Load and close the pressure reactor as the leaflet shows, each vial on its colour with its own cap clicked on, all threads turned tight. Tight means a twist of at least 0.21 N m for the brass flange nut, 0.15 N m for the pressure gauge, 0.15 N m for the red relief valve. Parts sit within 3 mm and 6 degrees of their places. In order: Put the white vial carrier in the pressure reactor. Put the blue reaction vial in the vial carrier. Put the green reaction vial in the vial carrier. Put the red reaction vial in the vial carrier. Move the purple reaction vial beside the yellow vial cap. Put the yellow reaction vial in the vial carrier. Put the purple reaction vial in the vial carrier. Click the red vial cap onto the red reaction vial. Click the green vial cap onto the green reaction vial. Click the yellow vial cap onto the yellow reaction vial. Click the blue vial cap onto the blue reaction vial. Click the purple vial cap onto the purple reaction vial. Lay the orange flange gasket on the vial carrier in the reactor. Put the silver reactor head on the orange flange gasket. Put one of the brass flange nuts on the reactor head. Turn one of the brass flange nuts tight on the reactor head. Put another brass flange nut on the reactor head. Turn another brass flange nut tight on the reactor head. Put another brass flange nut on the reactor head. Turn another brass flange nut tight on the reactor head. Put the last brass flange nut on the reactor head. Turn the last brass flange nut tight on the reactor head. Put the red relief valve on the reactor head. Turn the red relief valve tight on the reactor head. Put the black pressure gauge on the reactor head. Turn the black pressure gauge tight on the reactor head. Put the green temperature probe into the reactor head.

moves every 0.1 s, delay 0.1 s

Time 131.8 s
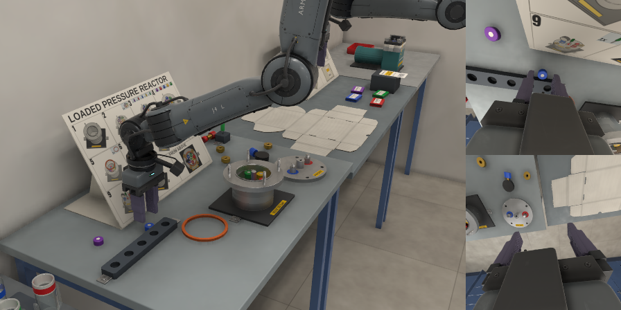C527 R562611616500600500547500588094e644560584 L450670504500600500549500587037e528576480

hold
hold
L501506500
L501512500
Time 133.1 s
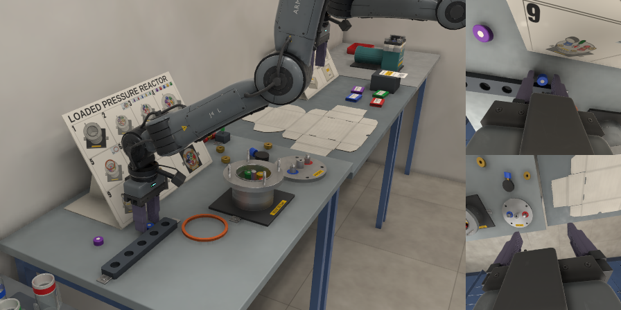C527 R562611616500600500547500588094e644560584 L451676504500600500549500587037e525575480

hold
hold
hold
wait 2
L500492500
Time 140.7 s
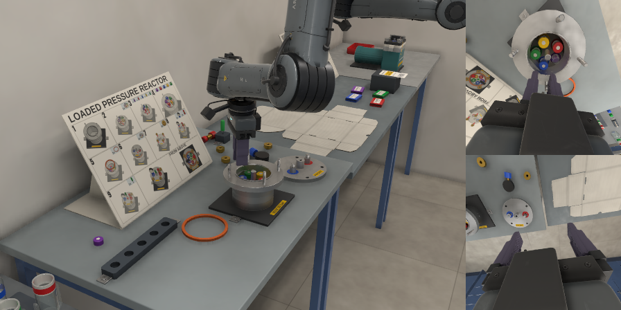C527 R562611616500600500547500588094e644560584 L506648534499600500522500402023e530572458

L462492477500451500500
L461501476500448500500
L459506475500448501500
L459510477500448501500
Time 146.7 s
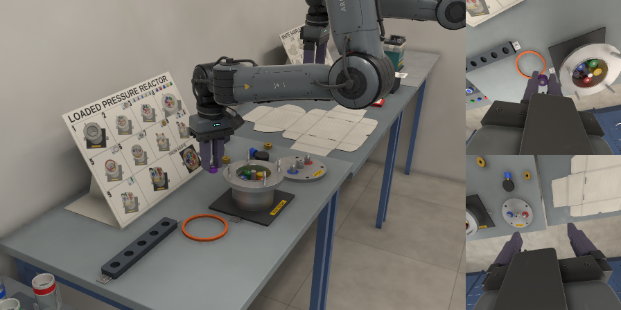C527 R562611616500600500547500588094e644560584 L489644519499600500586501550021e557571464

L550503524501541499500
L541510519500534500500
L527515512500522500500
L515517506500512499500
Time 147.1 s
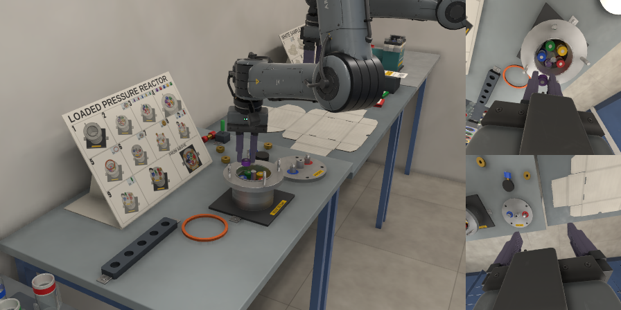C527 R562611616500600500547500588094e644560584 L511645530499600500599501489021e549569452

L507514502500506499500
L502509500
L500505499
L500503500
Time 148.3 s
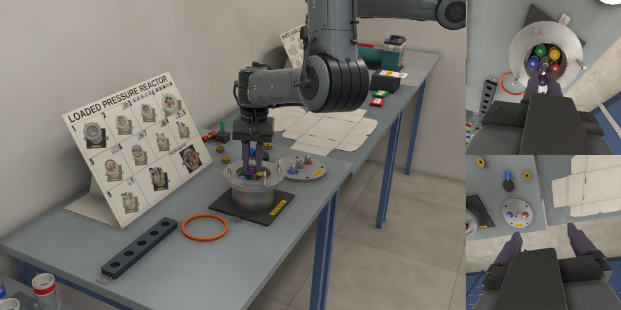C527 R562611616500600500547500588094e644560584 L514651531500600500598500482021e542569450

L501511499
L500514499
L500514500
L500512500
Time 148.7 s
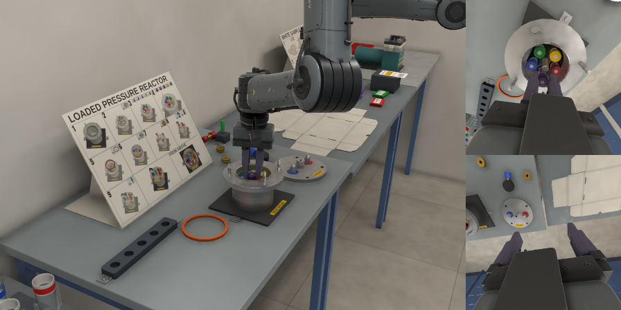C527 R562611616500600500547500588094e644560584 L514655530500600500598500482021e539569450

L500508500
L500504500
L500502500
L500501500
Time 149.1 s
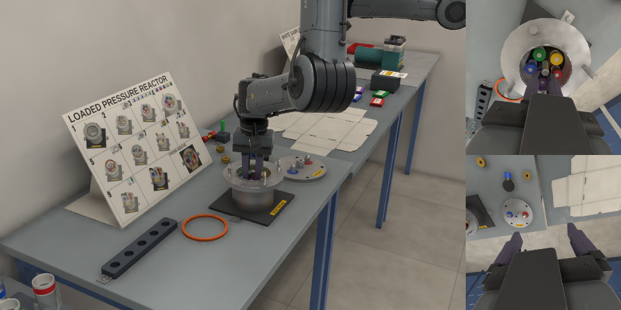C527 R562611616500600500547500588094e644560584 L514659530500600500598500482021e537570451

hold
hold
L500500500500500500510
L500500500500500500505
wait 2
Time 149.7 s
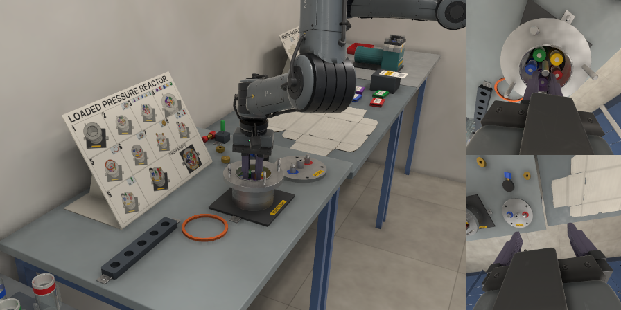C527 R562611616500600500547500588094e644560584 L514659531500600500598500482021e537570451

hold
hold
L500499500
L500496500
L500495499500500500480
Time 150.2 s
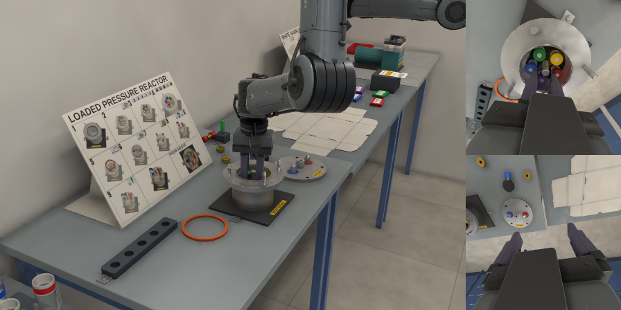C527 R562611616500600500547500588094e644560584 L514658530500600500598500482026e537570451

L500497497
L500500496
L499500497500501500500
hold
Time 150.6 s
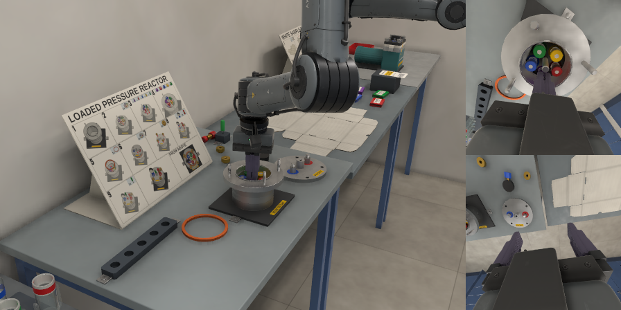C527 R562611616500600500547500588094e644560584 L514657529500600500598500481002e538569450

hold
L500502500
L500505500
L500508500
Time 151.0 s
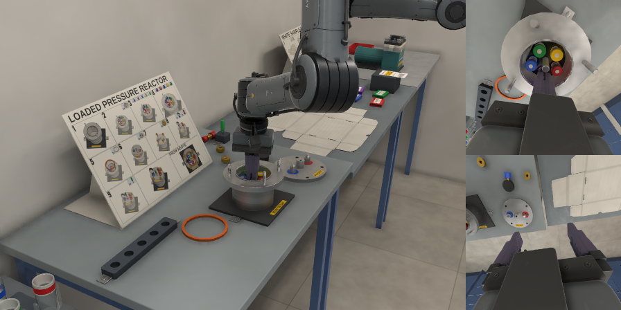C527 R562611616500600500547500588094e644560584 L514658529500600500598500481002e538569450

L500509500
L501511499
L501514500
L501515500
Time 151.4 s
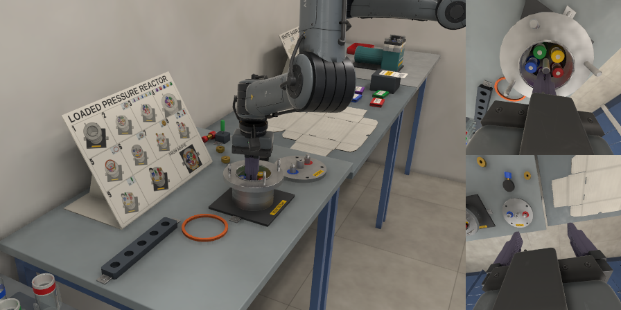C527 R562611616500600500547500588094e644560584 L513659529500600500598500481002e537569450

L501515499
hold
hold
L501507499
L501498499
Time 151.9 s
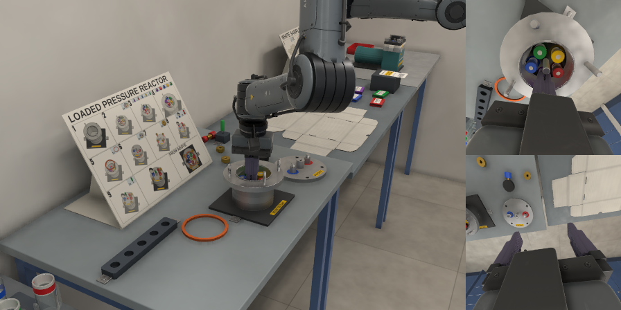C527 R562612616500600500547500588094e644560584 L513659529500600500598500481002e537569450

L501485500
L498473498500500500523
L491477485
L483489470500502500500
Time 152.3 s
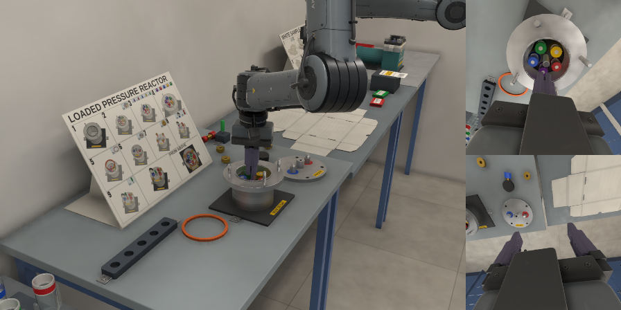C527 R562611616500600500547500588094e644560585 L513653529500600500598500481002e541569449

L477504460500503500500
L475518458500502500500
L477530462500502500500
L481536468500502500500
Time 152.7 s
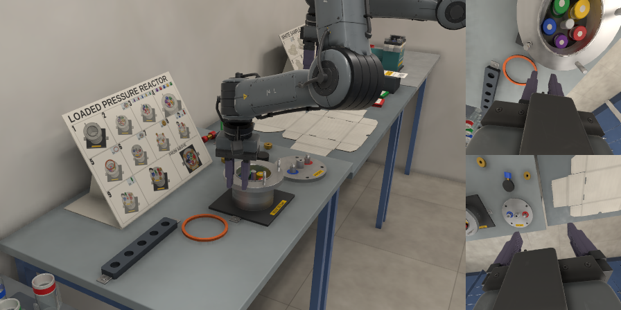C527 R562611616500600500547500588094e644560584 L503656511500600500597500478025e546566443

L486532477
L490525485500501501500
L496517493
L498511497
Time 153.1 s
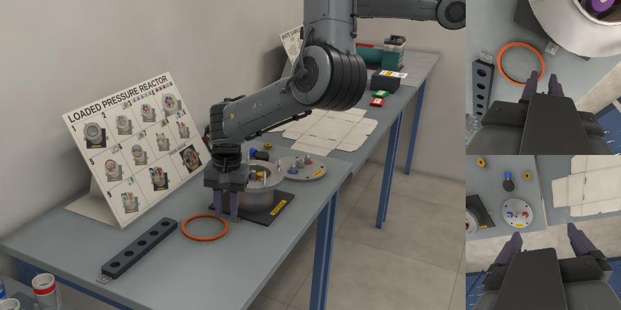C527 R562611616500600500547500588094e644560584 L497669502500600500597500476025e538564440

L500506500
L500503500
hold
hold
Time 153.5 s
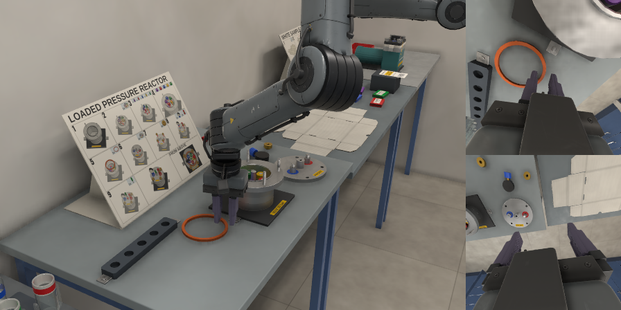C527 R562611616500600500547500588094e644560585 L497671501500600500597500476025e537565441

hold
L501507500
L501513500
L500513501
L500511500
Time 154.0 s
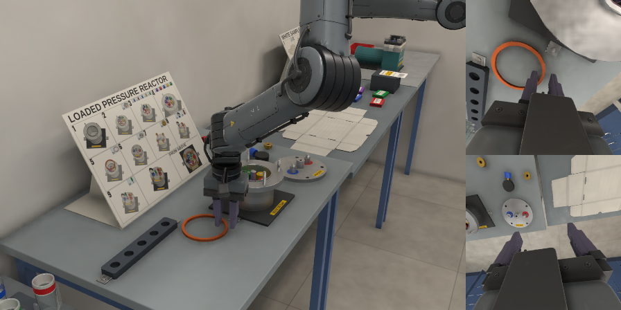C527 R562611616500600500547500588094e644560584 L498674501500600500597500476025e536565442

L501508500500500499500
L500504500
hold
L500500500
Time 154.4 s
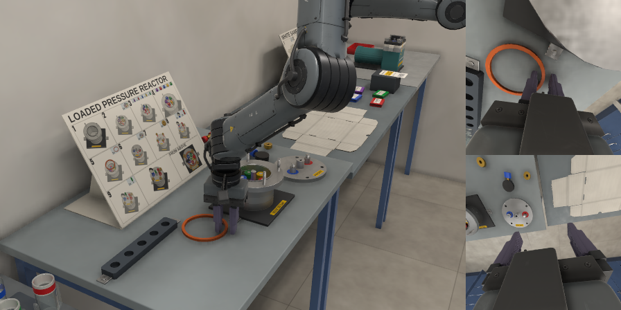C527 R562611616500600500547500588094e644560585 L498678502501600500597499476025e535566444

L501500500500500500474
hold
hold
hold
hold
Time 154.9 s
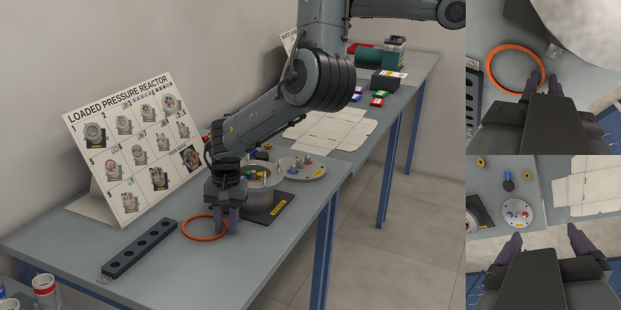C527 R562611616500600500547500588094e644560584 L498678502501600500597499476025e535566444

hold
hold
hold
L500491500
L500480501500499500500
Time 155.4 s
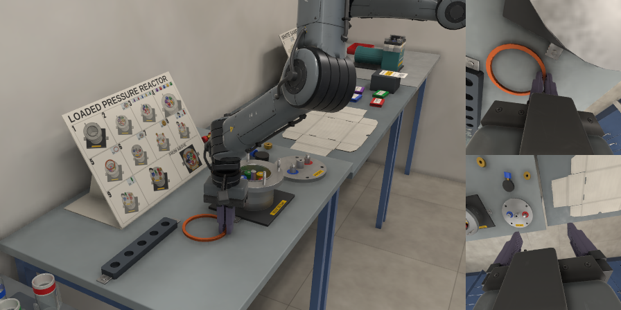C527 R562611616500600500547500588094e644560584 L498678502501600500597499475007e535566443

L503466506500495500500
L508454514500489500500
L512448522499484500500
L515448527499479500500
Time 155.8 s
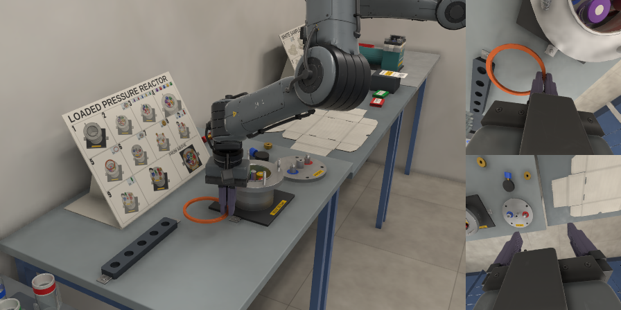C527 R562611616500600500547500588094e644560584 L499663505500600500599500484007e541564441

L518455532500474500500
L521464537500470500500
L524479546500465500500
L527493553500460500500
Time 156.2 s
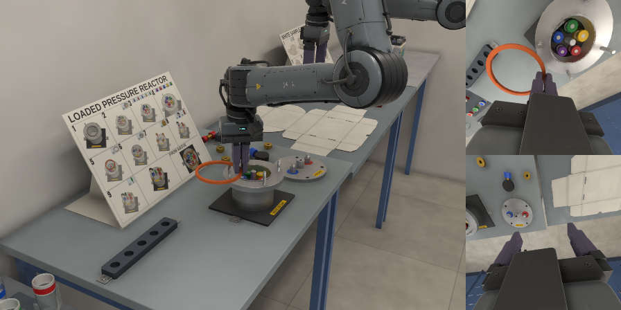C527 R562611616500600500547500588094e644560585 L506645516500600500599500516007e557566450

L529501552500459500500
L527504548500462500500
L520512534501472500500
L512518520501484500500
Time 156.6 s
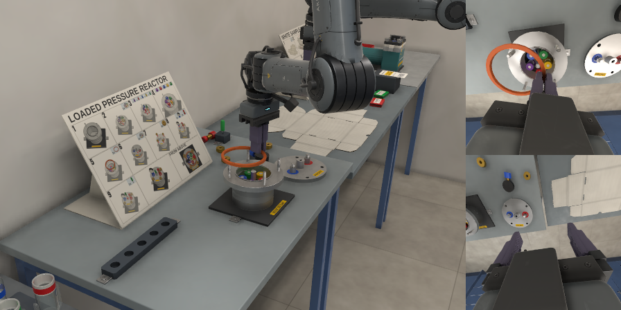C527 R562611616500600500547500588094e644560585 L519642541500600499568501574007e544571456

L506517508501493499500
L502512503
L500508500500500500500
L499504500
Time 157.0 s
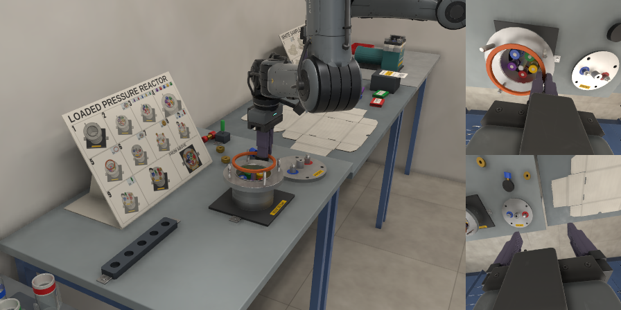C527 R562611616500600500547500588094e644560585 L522649546501600500556500583007e543573460

hold
hold
hold
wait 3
L500506499
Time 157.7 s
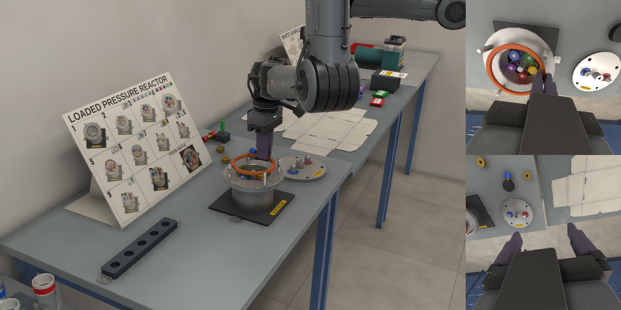C527 R562611616500600500547500588094e644560584 L522650546500600500556500583007e542573461

L500511499
L500511500
L500509500
L500506500
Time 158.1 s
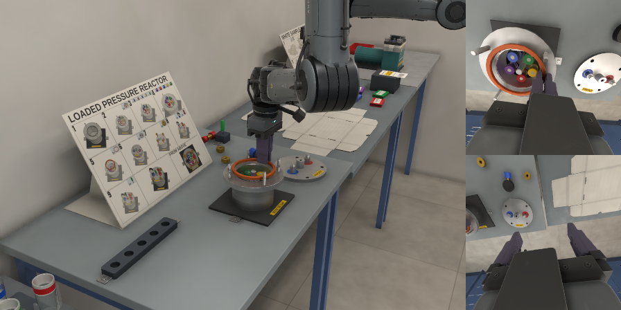C527 R562611616500600500547500588094e644560584 L522654546500600500556500583007e542573461

L500504500
hold
hold
L500502500500500500510
L500502500500500500507
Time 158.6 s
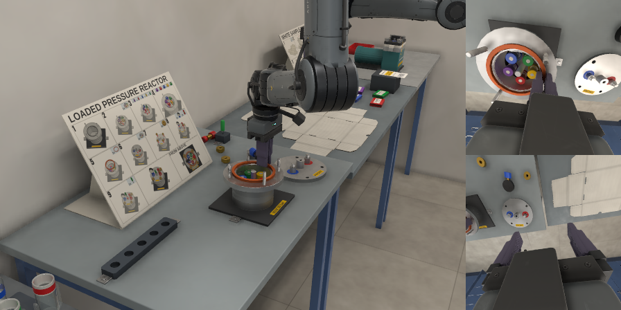C527 R562611616500600500547500588094e644560584 L522655546500600500556500583007e541573462

hold
hold
L499498498
L499491498
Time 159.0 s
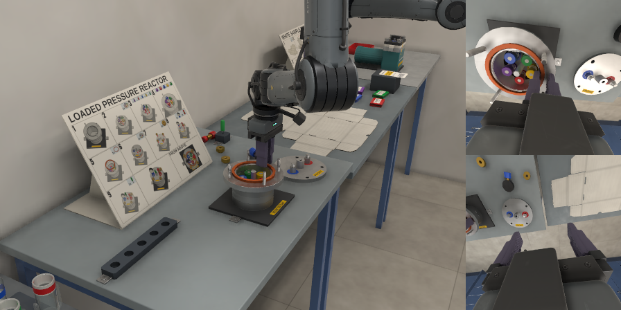C527 R562611616500600500547500588094e644560584 L522655546500600500556500583017e541573462

L500485500
L500483500
L500487500
L500494500
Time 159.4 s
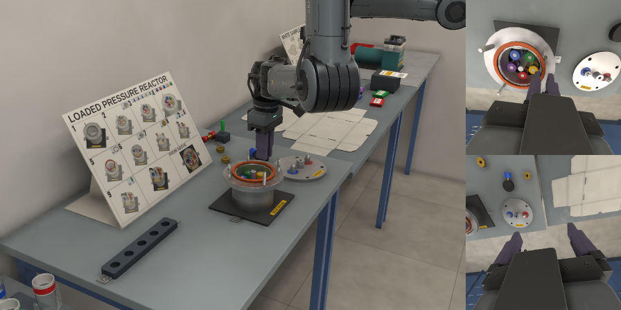C527 R562611616500600500547500588094e644560584 L522649546500600500556500583014e542573460

hold
hold
hold
B498494500
B495484500
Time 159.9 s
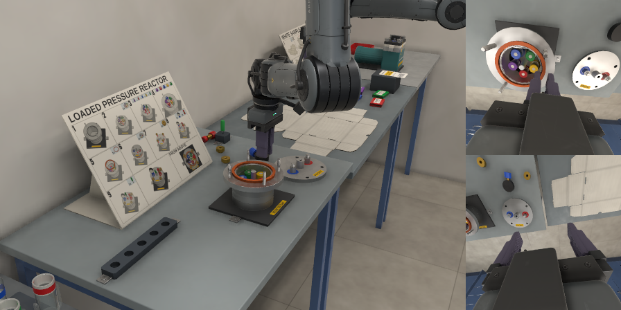C527 R562611616500600500547500588094e644560584 L522648546500600500556500583014e542573460

B492473500
B489464500
B486455500
B484448500
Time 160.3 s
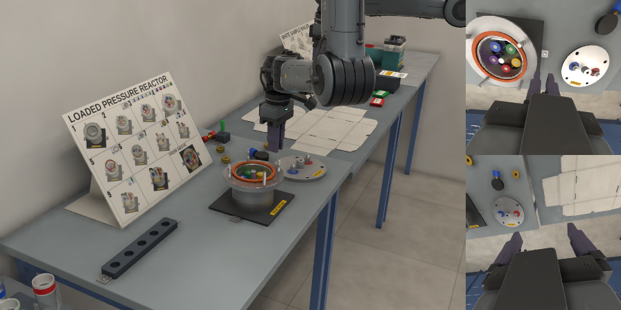C527 R571611626500600500547500588094e652560593 L532648556500600500556500583014e550573468

B482443501
B481441501
B481440500
B481440500
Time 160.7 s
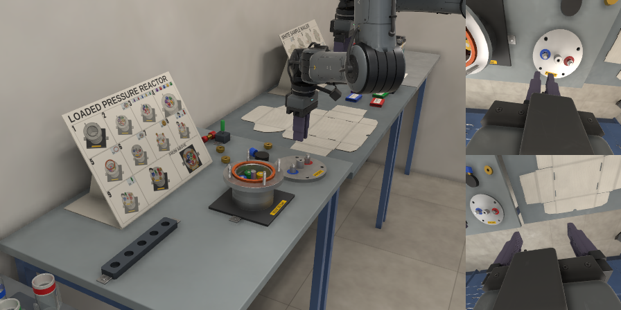C527 R591611645500600500547500588094e671560611 L551648575500600500556500583014e569573486

B482443500
B484448500
B486455500
B489463500
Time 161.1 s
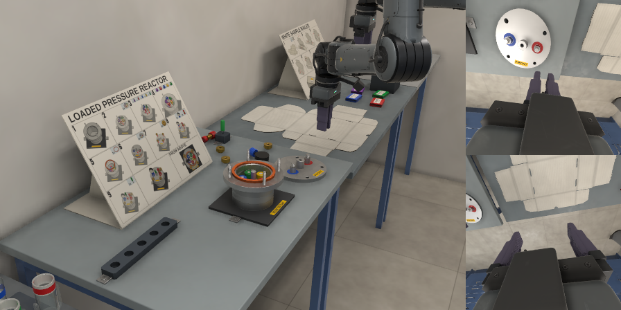C527 R609611664500600500547500588094e690560630 L570648593500600500556500583014e588573505

B492473500
B495483500
hold
hold
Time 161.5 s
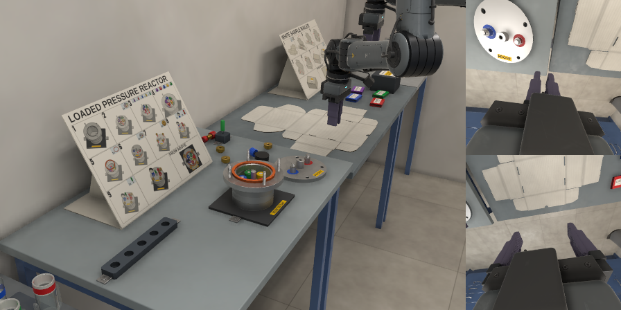C527 R617611672500600500547500588094e699560639 L578648601500600500556500583014e597573515

hold
hold
R501500501
hold
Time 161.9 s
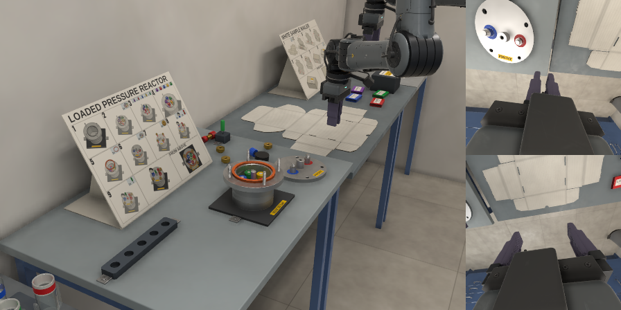C527 R617611671500600500547500588094e699560639 L577648601500600500556500583014e597573515

hold
L494503495500491500520
L485507489500480500500
L475513482500465500500
L466517477500453500500
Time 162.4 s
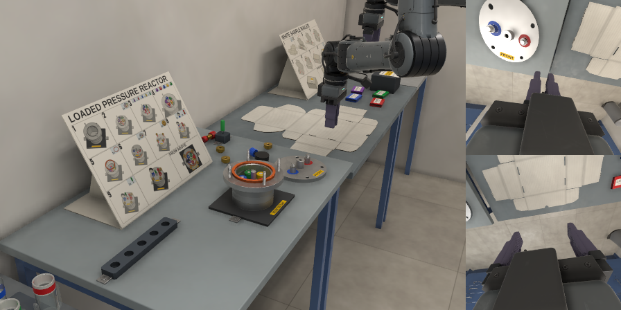C527 R617611671500600500547500588094e699560639 L575649599500600500547500588014e599572514

L463518473500448500500
L463518473500448501500
L469517477500457501500
L477515484500469501500
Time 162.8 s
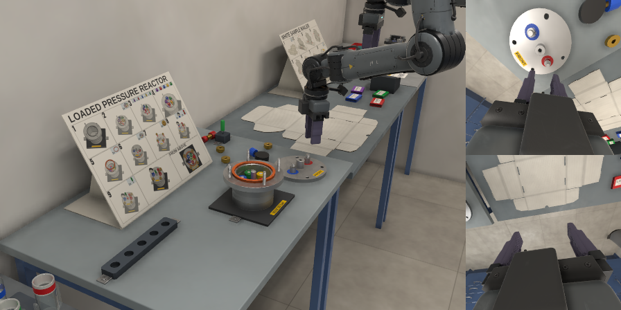C527 R617611671500600500547500588094e699560639 L558658587501600500469500595034e611572521

L487513491500482501500
L494510497
L498506500499499500500
L499503500
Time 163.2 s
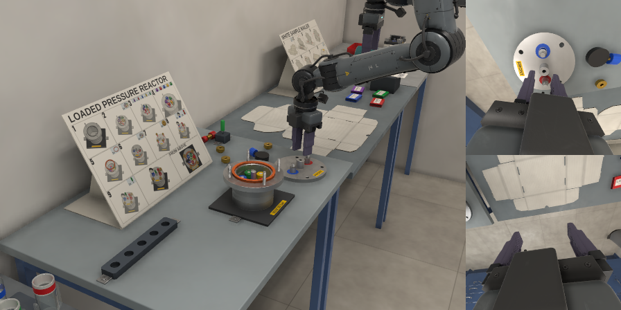C527 R617611671500600500547500588094e699560639 L552663582500600500441500581034e614573528

L500502500
hold
hold
hold
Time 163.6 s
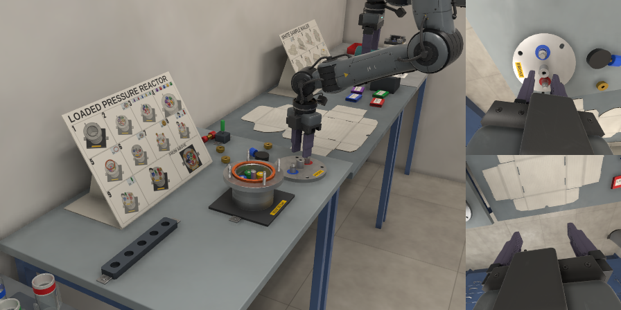C527 R617611671500600500547500588094e699560639 L552664582500600500441501581034e614573528

L500506500
L500513501
L500516501501500501500
L500517501
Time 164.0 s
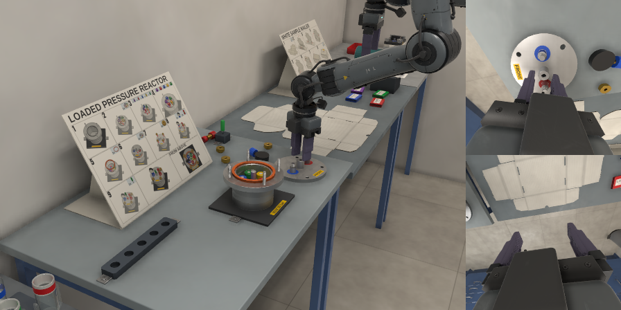C527 R617611671500600500547500588094e699560639 L552668583500600500441500581034e613573530

L500514500
L499509501
L500505501
L501503500
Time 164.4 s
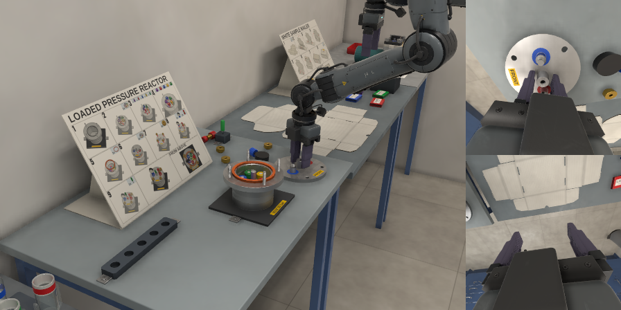C527 R617611671500600500547500588094e699560639 L552673583499600500441499581034e612574532

hold
hold
L500500500500500500466
hold
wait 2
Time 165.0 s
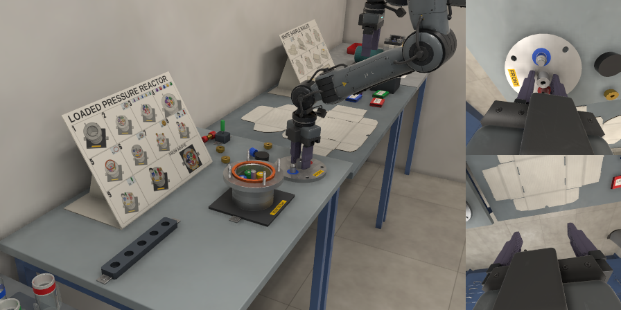C527 R617611671500600500547500588094e699560639 L552674583499600500441499581034e612574533

hold
hold
hold
hold
L500491500
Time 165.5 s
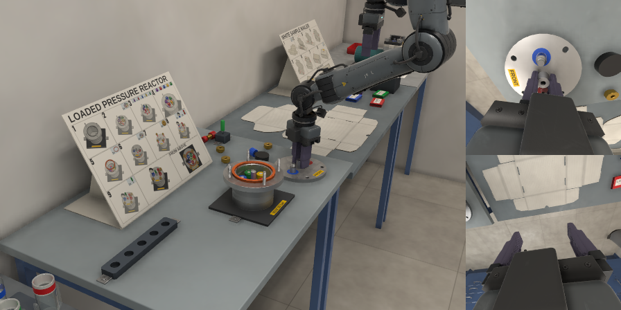C527 R617611671500600500547500588094e699560639 L552674583500600500441500581023e612574533

L498481499e503498490
L485465493501499500500e503498487
L472450484500497500500
L464444478500496501500
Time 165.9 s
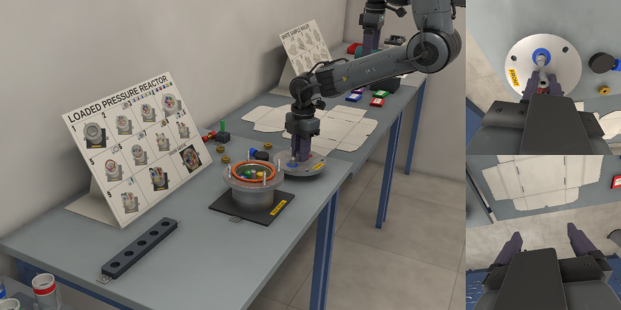C527 R617611671500600500547500588094e699560639 L549665580501600500440500580023e613573530

L463446477500497501500
L462449476500497501500
L459452475501496501500
L454463471501496501500
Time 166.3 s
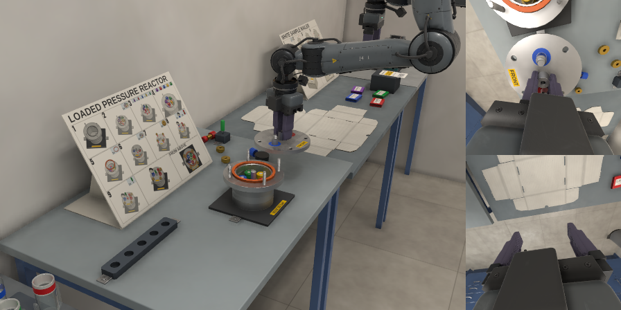C527 R617611671500600500547500588094e699560639 L534644569501600500436500577023e613573528

L449475467500496501500
L447483465499495501500
L449486466500495502500
L459490473500496501500
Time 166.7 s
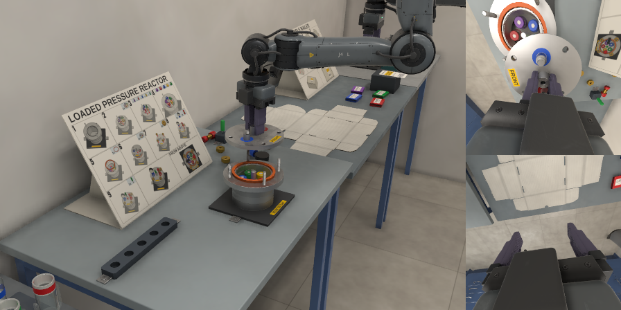C527 R617611671500600500547500588094e699560639 L513636555501600500431501573023e603576535

L471493481500497501500
L482498490
L491501495
L496500499
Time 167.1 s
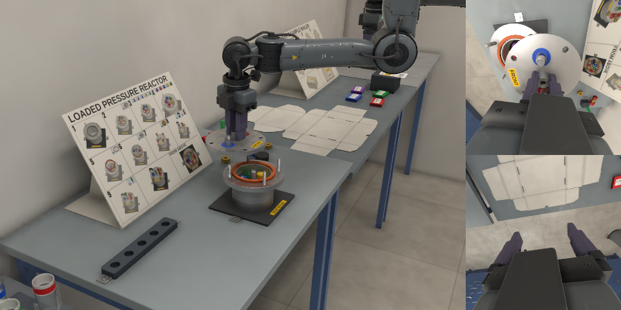C527 R617611671500600500547500588094e699560639 L503637548500600500429500570023e593576538

L497497499
hold
hold
hold
hold
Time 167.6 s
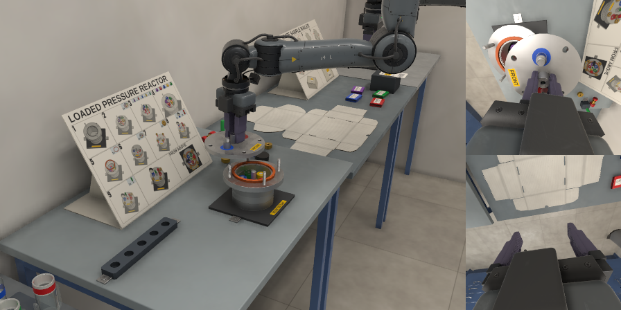C527 R617611671500600500547500588094e699560639 L503639548500600500429500570023e593576538

hold
L498494500
L497494499
L497494499
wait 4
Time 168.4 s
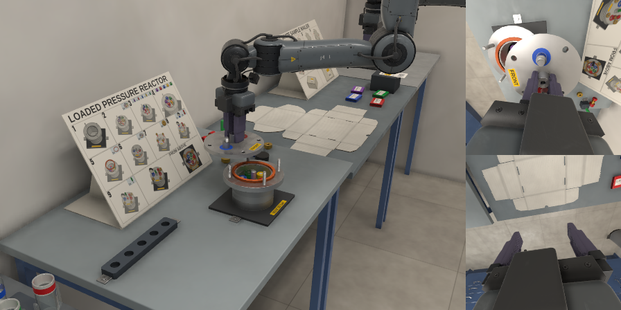C527 R617611671500600500547500588094e699560639 L502638547500600500429500570023e592576538

hold
L503494495
L509494490
L515495484
L518495481
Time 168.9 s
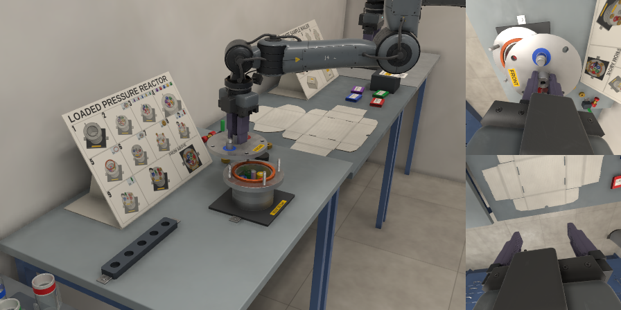C527 R617611671500600500547500588094e699560639 L505638545500600500429499570023e595576538

L520495479
L519497480
L512503487
L504508495
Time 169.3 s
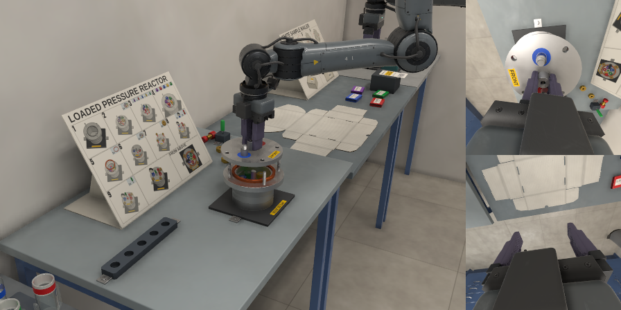C527 R617611671500600500547500588094e699560639 L514639536500600500429499570023e604576539

L500507499
L499503499
L499499499
L498497500
